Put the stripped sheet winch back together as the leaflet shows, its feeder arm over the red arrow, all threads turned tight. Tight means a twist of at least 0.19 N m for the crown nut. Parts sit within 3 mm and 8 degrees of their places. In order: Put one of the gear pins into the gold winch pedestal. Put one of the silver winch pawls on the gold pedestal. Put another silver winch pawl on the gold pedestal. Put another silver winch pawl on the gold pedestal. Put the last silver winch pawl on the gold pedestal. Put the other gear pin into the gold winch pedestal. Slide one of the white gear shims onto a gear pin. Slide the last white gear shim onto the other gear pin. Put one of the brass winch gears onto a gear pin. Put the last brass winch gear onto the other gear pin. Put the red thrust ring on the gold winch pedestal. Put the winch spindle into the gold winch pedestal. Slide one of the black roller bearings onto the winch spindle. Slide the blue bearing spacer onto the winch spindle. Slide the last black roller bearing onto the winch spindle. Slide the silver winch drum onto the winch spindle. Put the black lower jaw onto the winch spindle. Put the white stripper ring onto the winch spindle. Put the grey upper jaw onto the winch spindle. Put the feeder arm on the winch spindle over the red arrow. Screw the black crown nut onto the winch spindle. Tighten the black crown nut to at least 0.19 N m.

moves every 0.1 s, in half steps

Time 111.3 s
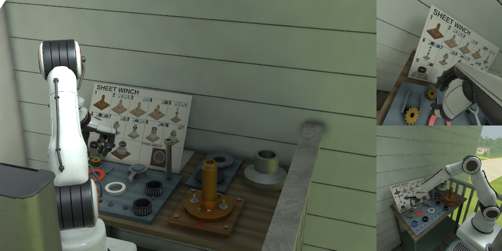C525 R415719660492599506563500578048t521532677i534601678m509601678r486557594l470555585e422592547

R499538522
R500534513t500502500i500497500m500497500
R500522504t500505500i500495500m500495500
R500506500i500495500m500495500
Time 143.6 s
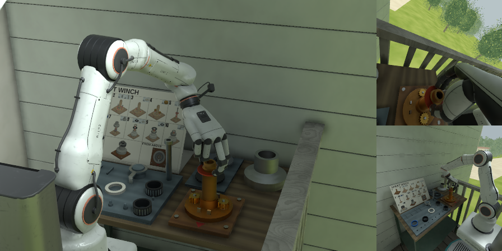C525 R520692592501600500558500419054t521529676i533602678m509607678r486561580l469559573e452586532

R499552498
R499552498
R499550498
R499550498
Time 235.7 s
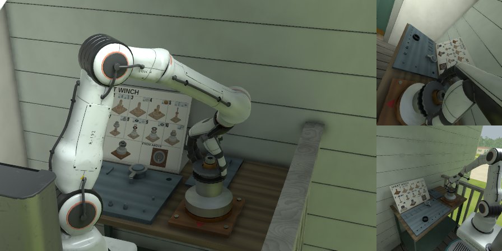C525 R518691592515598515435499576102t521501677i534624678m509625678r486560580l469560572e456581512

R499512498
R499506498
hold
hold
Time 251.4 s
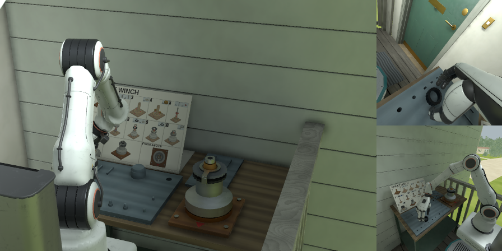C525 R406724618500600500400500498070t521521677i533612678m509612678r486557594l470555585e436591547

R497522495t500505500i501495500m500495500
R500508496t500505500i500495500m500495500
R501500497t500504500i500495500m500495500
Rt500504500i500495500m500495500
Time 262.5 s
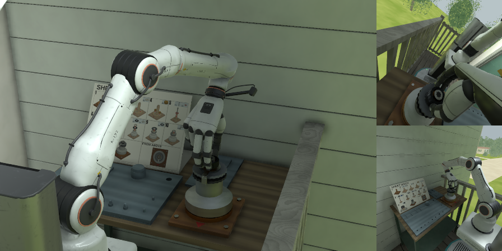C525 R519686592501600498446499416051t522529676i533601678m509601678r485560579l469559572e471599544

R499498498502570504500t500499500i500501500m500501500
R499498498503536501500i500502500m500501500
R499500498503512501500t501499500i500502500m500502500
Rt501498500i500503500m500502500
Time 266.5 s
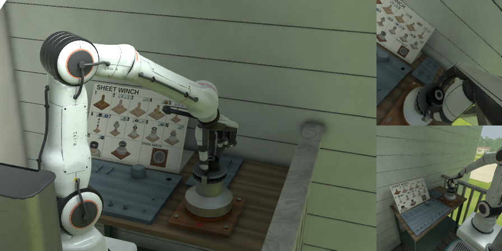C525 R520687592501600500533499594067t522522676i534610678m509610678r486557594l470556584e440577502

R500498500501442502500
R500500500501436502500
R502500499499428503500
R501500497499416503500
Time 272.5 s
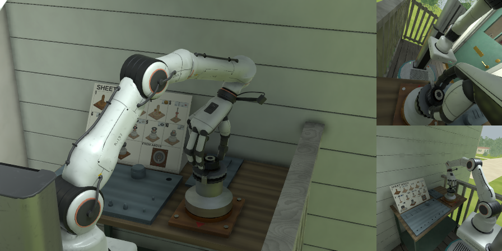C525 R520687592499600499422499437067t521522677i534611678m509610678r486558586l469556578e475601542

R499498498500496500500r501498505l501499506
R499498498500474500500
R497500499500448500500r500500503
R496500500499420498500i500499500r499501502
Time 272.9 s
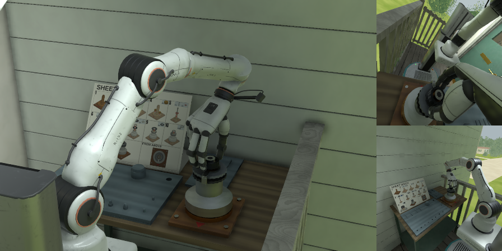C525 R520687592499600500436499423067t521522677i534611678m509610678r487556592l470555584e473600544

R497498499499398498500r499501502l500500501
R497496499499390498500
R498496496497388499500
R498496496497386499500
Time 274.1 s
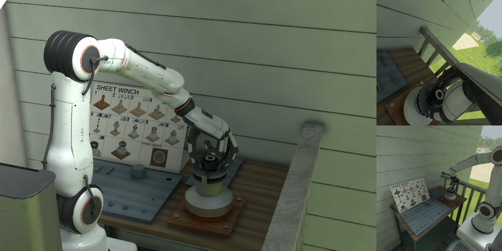C525 R520687592500600498600500509067t521522677i534610679m509610678r486557593l469555585e439577506

R499496498504432498500
R501496497504452498500
R499498498502460499500
R501496497503462501500
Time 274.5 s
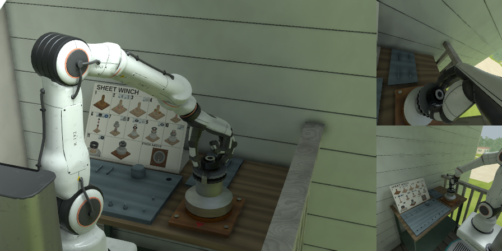C525 R519687592501600499587500549067t521522677i534610679m509610678r486557593l469555585e435576499

R501498497503464501500
R502498499502468499500
R502498499502470499500
R501498497503470501500
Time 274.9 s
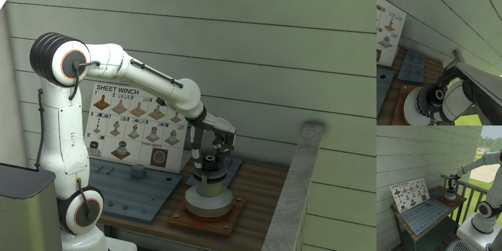C525 R519687592501600499571500570067t521522677i534610679m509610678r486557593l469555585e435576499

R501498497503470501500
R502498499503470501500
R500500500501468502500
R500500500501466502500
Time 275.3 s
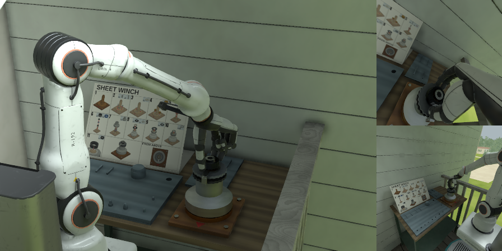C525 R520687592501600500556500583067t521522677i534610679m509610678r486557593l469555585e437576500

R500498500501462502500
R502498499501460502500
R501500497501452502500
R499498498503444501500
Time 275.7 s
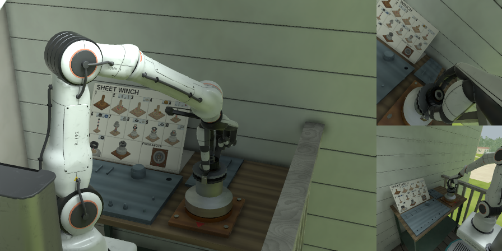C525 R520687592501600500524500597067t521522677i534610679m509610678r486557593l469555585e442577503

R500498500501438502500
R500500500499430503500
R502502499499418503500
R500502500499406503500t500503500i500496500m500496500
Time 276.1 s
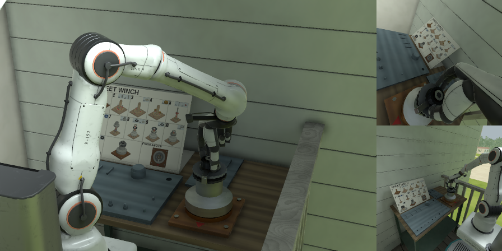C525 R519686592501600501479500598067t521522677i534610679m509610678r486557593l469555585e454580511

R501500497497400504500t500506500i500494500m500494500
R499500498497396504500i500494500m500494500
R499502498497412504500t500505500i500493500m500494500
R499502498495432504500t500505500i500493500m500494500
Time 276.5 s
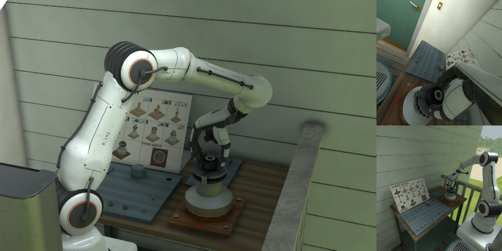C525 R520686593501600503414499551054t521527677i534603679m509603678r486557593l469555585e470588522

R499500498495462504500t500500499i500498500m500494500
Rt500502499i499497499m500498499
R500500496t500508499i499495499m500497499r500501498l501501498
R500500496497504499500t500513498i499493498m500496498r500500496l501501496
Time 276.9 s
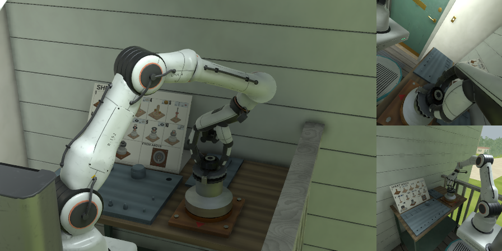C525 R519687593499600501407498536051t522528676i534601678m509600678r486557593l470555584e474591526

R500498496497524499500t500514498i499492498m500494498r500500496
R498498496498548501500r500500496l501501496
R498498496500576500500t502512498r500501496l501501496
R498498496502598499500r500501496
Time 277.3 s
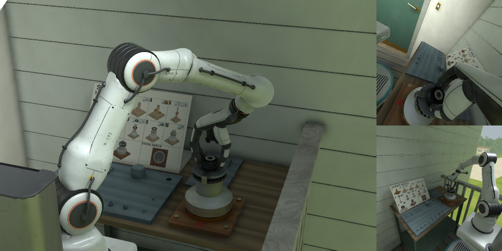C525 R520687593499600499424499565050t520529676i534601678m509600678r486557587l470557579e469587521

R498498496502602499500r500501496l500501497
R498498496503600496500
R497498495503594496500r500501496l500501497
R496498495503580496500
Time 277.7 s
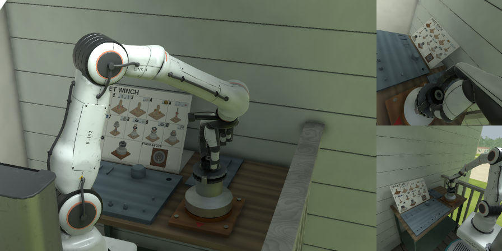C525 R520687592498600500488500599050t521529676i534601678m509600678r486558583l469558575e452579509

R496498497501570497500r499501497l500501497
R496498497501564497500
R496498497501554497500r499502499
R496498497500544496500
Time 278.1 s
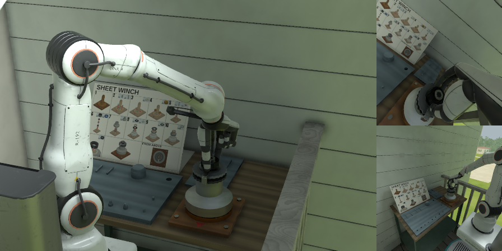C525 R520687592499600500534500594050t521530676i534601678m509600678r485559580l469559573e441577503

R496500497498540496500
R496498497499538498500
R496500497502534499500
R497500499501532497500
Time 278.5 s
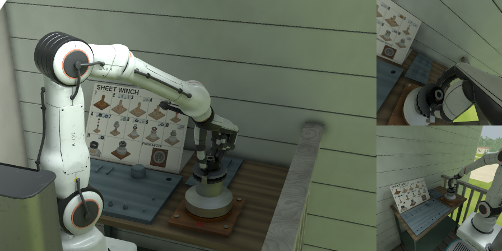C525 R520687592500600501559500580050t521530676i534601678m509600678r485560580l469559573e436576500

R497498499499530498500
R496500500498530501500
R497500499500530500500
R497500499499532498500
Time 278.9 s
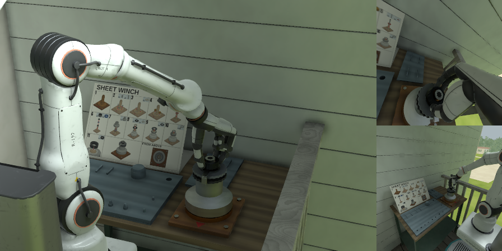C525 R520687592500600500574500567050t520530676i534601678m509600678r485560580l469559573e435576499

R496500500499534498500
R496500500500538500500t503512498i499492499r500501499
R497500499500540500500
R497500499497542499500
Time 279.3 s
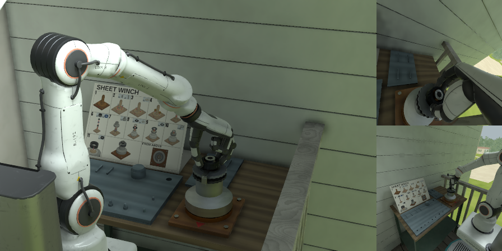C525 R520687592500600501591499542050t521530676i534601678m509601678r486561580l469559572e435576500

R498500501497558499500
R498500501500574500500
R498500501500584500500
R498500501498592501500
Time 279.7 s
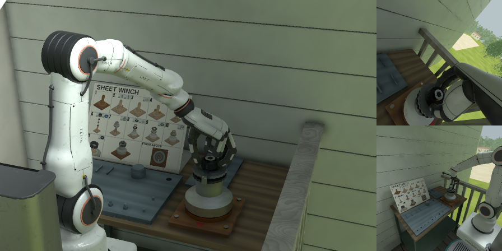C525 R520687592501600501600499492050t521530676i534601678m509600678r486561579l469559572e440577508

R499500503496598502500
R499498503498602501500
R499498503498606501500
R501498502498608501500
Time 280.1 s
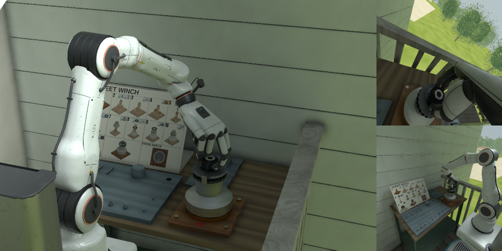C525 R519687592501600500567499426050t521529676i534601678m509600678r486561579l469559572e449583528

R501500502499614503500
R500498500499612503500
R502498499499614503500
R502500499501612502500
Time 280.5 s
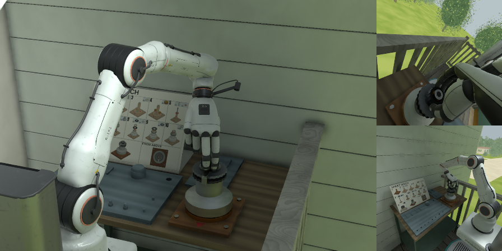C525 R519687592501600498488498401050t521529676i534601678m509600678r486561579l469559572e463595543

R502500499504612503500t503510499i499493499m500495499
R502498499502594504500t501504499i500497499m500498499
R501498497501574502500t500499500i500501500m500501500
R501498497503542501500t500499500i500501500m500501500
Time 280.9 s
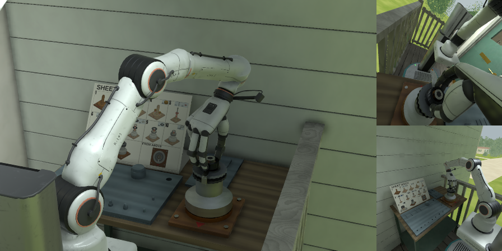C525 R519687592499600498427498432052t521529676i534602678m509601678r486561579l469559572e474601544

R501498497503516501500t500498500i500502500m500502500
R499498498t500498500i500502500m500502500
Rt500496500i500505500m500505500r500500501l500500501
Rt500494500i499508500m500508500r500497504l500500504
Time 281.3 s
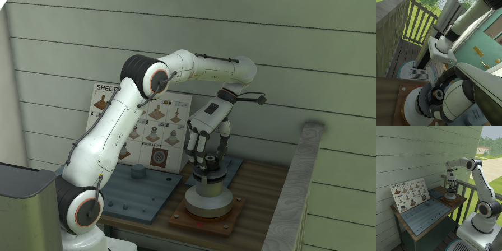C525 R520687592499600499422498438058t521526676i534605678m509605678r486561580l469559573e475601543

Rt500496500i499506500m500506500r500497509l501497507
Rr500500506l501498505
Rr500500503l502497505
R497498499500498500500r500500503l501498504
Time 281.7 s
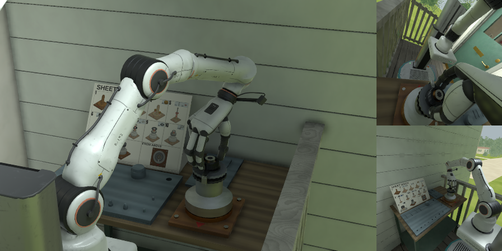C525 R520687592499600499422499437067t521522676i533611678m509611678r486559587l469557580e475601543

R497498499500478500500l501498504
R499498498500454500500r500500503l500500503
R497498499500424500500r500500503
R497498499499402498500
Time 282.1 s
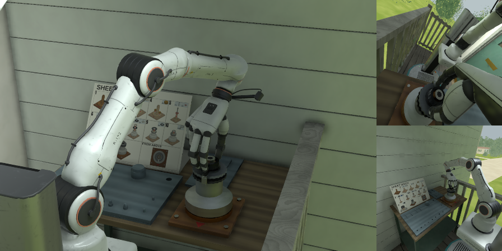C525 R520687592499600500446499416068t521522676i533611678m509611678r486558592l470555584e471600544

R497498499499388498500r500499502
R496498497499386498500
R498498496499388498500
R499496498499388498500
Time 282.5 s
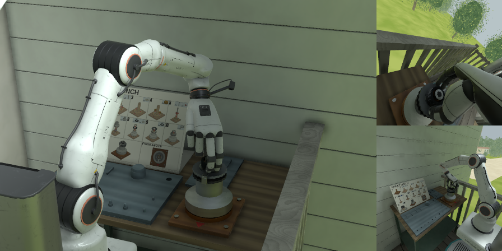C525 R520687592499600500527500404068t521522676i533611678m509611678r486557593l470555584e457590538

R497496499499388498500
R497496499501392497500
R499496498501394497500
R498496496501398497500
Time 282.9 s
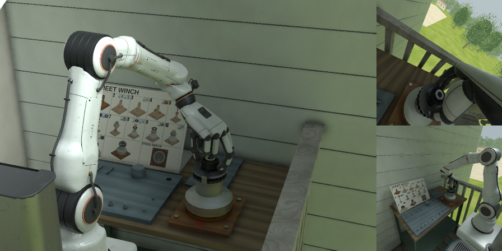C525 R520687592499600499589500454068t521522676i533611678m509611678r486557594l470555584e445580520

R496498497503404496500
R496498497504410498500
R498498496502416499500
R499496498504430498500
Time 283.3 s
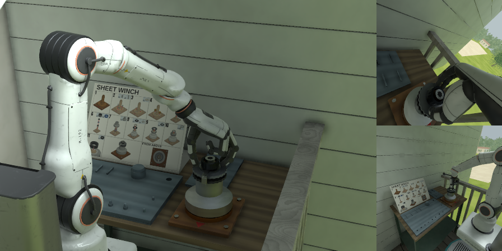C525 R519687592500600498598500522068t521522676i533611678m509611678r486557594l470555584e437577503

R499496498504448498500
R501498497503458501500
R501498497503462501500
R501498497502464499500
